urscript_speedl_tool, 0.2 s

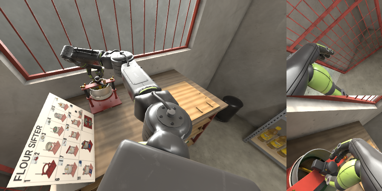R -316 391 618, 0 100 1, 54 -1 84, 36, tips 15 21 124, 24 72 125, 6 72 125, -10 40 60, -22 40 55. L -441 225 -302, -1 100 1, 99 1 -14, 96, tips 15 12 123, 21 -106 124, 4 -106 125, -13 -107 122, -28 -104 102. Base. Head -72 42. Camera 640, 0 67 74, 100 0 0

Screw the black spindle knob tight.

speedl(in_tool([0.001, 0.000, 0.002, 0.03, 0.00, -1.89]), a=5) # right
rq_move(161) # right
set_thumb([0.000, 0.000, 0.000]) # right
set_index([-0.005, -0.003, 0.000]) # right
set_middle([0.005, -0.001, 0.000]) # right
set_ring([0.000, 0.002, 0.011]) # right
set_little([0.004, -0.011, 0.013]) # right
speedl(in_tool([0.001, 0.004, -0.001, 0.00, 0.00, 0.00]), a=5) # left
rq_move(0) # left
set_thumb([0.000, 0.000, 0.000]) # left
set_index([0.000, 0.000, 0.000]) # left
set_middle([0.000, 0.000, 0.000]) # left
set_ring([0.000, 0.000, 0.000]) # left
set_little([0.000, 0.000, 0.000]) # left
set_base([0.000, 0.000, 0.00])
set_head([0.00, 0.00])
